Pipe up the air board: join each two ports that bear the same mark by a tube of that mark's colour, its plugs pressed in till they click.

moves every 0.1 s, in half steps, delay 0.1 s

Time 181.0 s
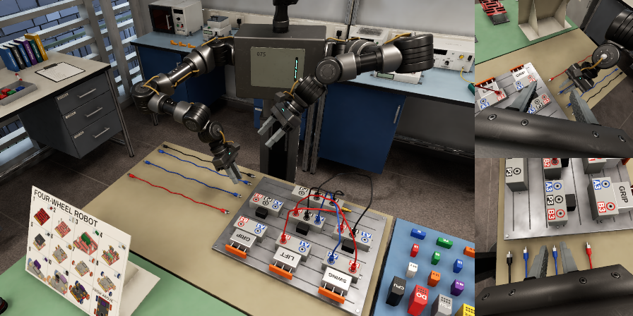C538 R491712482543586473458492409024e407642528 L513656473432571480472500596064e619589477

R496520501 L481508519
R500510500504504499500 L491506509
hold
hold
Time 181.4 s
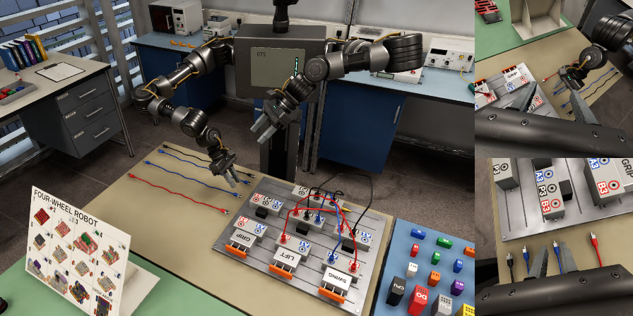C538 R489717483543587475450500413024e406646529 L508657479432571480472500596064e613588476

hold
hold
R500510500497500494500
R502522500495500491500
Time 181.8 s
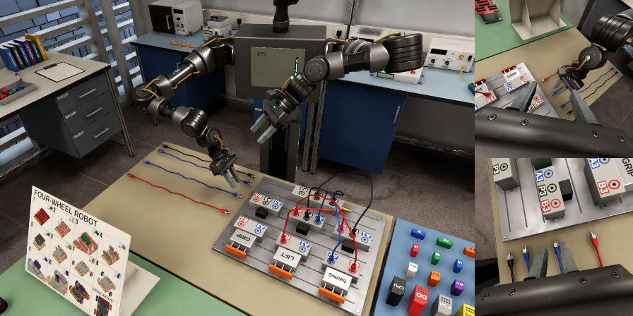C538 R490717483543587475450500414024e406645529 L509658479432571480473500596064e613589476

R500540500491498483500e480542539
R500548500487498478500e477550550
R498552502486498474500e477560560
R500546500486498476500e482556555
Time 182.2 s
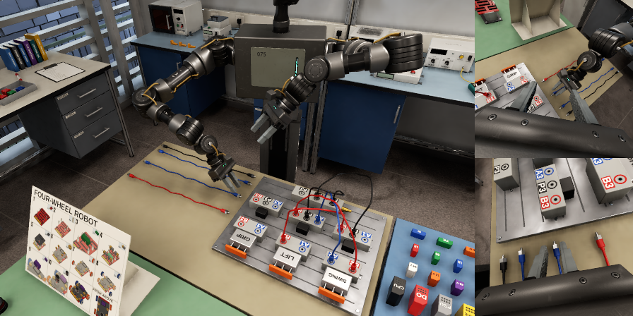C538 R490725483553579470451501413024e403652536 L509658479432571481473500596064e613589476

R500534500489498481500e490542540
R498524500492500489500
R500512500
R502506500
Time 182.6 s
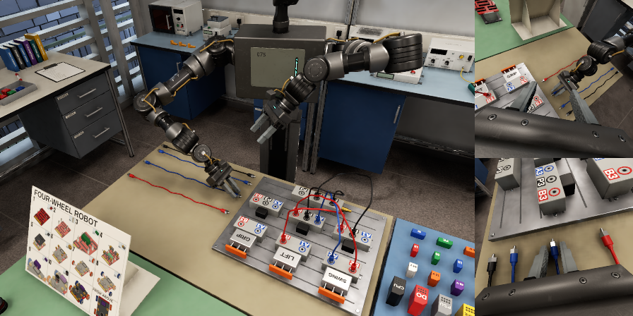C538 R490731483562571466451500413024e401661544 L508658479432571480473500596064e613589476

hold
hold
R500500502500500500476
hold
hold
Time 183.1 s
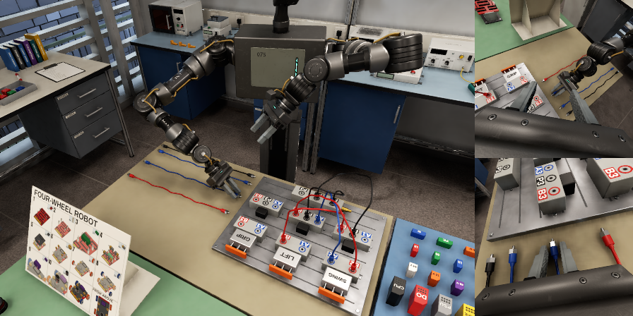C538 R490732483562571466451500413024e401662544 L509658479432571480473500596064e613589476

R500500500
hold
hold
R500472500
R498440500
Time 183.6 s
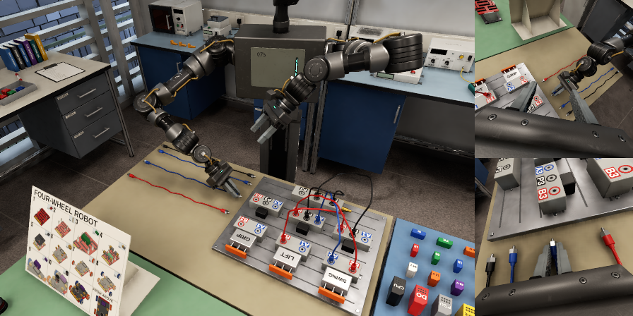C538 R490732483562571466451500413012e401662544 L509658479432571480473500596064e613589476

R492402503
R485380508498500498500
R476364514497500494500e459422522
R466358517494500489500e452418542
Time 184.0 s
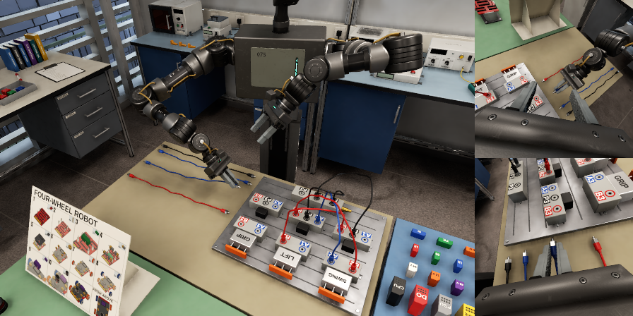C538 R488716484562570465451500413012e397653545 L509658479432571481473500596064e613589476

R457354523494498485500
R453354525491498483500
R452356527491500481500
R452356527489500481500
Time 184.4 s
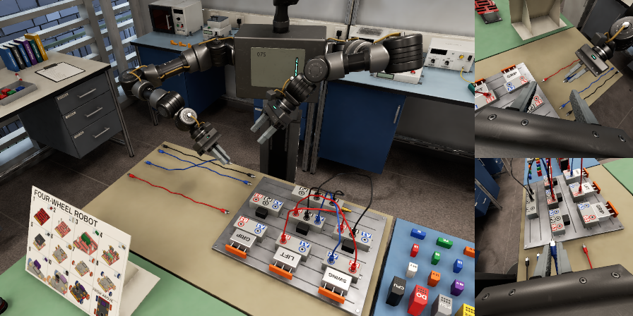C538 R481688488567563462451500413012e388638555 L508658479432571481473500596064e613589476

R453354525491500483500
R457354523492500485500
R462352518494500489500e486442557
R470354515
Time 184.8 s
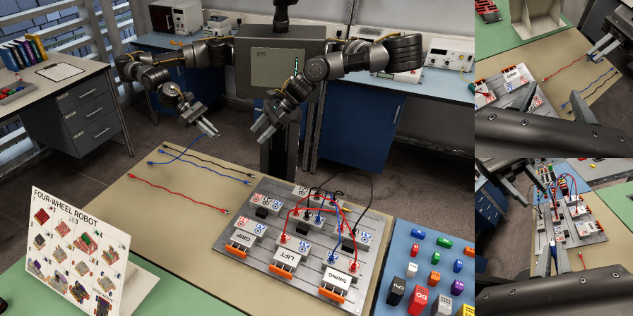C538 R471660493574553458450500413012e381628571 L508657479432571481473500596064e613589476

R483364509
R493382505500498498500
R498404500 L498504500
R500422498 L492512503
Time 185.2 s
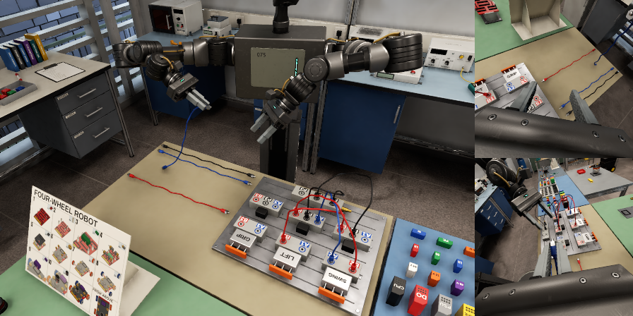C538 R467634495575551457451500413012e381618575 L509657479432571480473500596064e613589477

R503438495 L481526511
R507450495 L470542519
R517460491 L461556524e443532482
R526468486 L455564527e435538482
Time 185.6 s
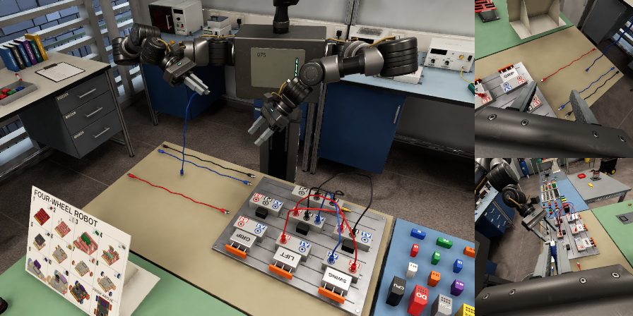C538 R468621495576550458451500413012e382613572 L505662481432571481473500596064e608592475

R537470480 L454568529e429544484
R545470475 L454570529e431552486
R550470472 L454568527e434556490
R556468469 L454568529e432556494
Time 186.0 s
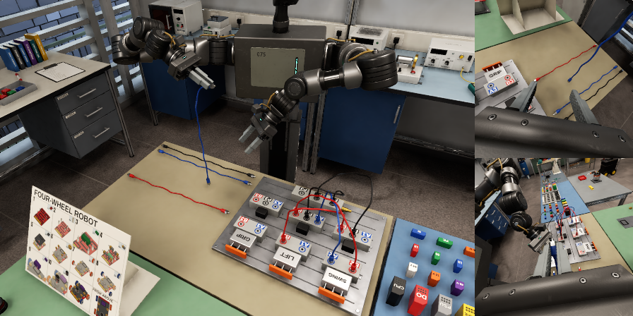C538 R474615491576550458451500413012e385609564 L497675486432571481473500596064e595600472

R562464468 L454568529e435558498
R566456466 L454566529e439558501
R558444471 L459562526
R545436477 L465552521
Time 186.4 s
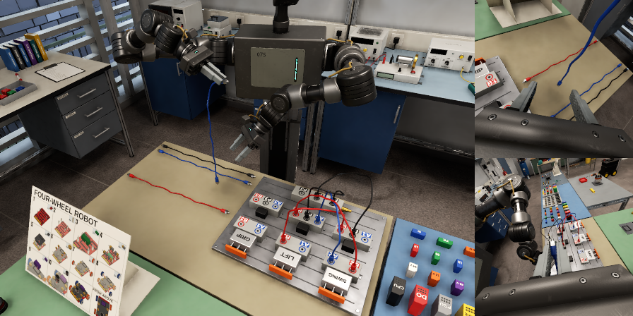C538 R485608485576550458451500413012e391602551 L487688492432571481473500596064e582611471

R525436488 L478534515
R510444497 L487518510
R500466502 L495506505
hold
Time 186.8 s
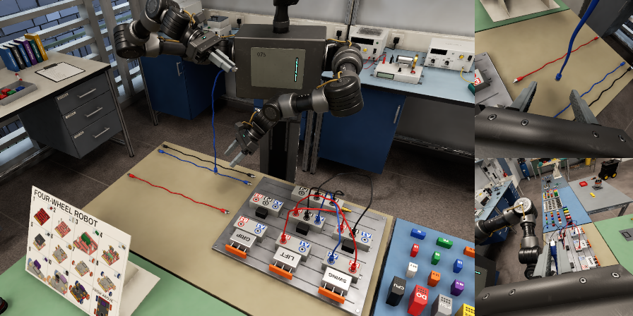C538 R491596481576550458451500413012e397594545 L482696495432571481473500596064e575619472

L500500500
hold
hold
hold
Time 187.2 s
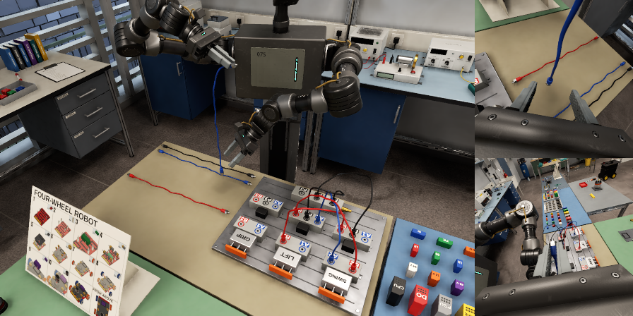C538 R491594482576550458451500413012e398593545 L482696495432571480473500596064e575619472

hold
hold
hold
hold
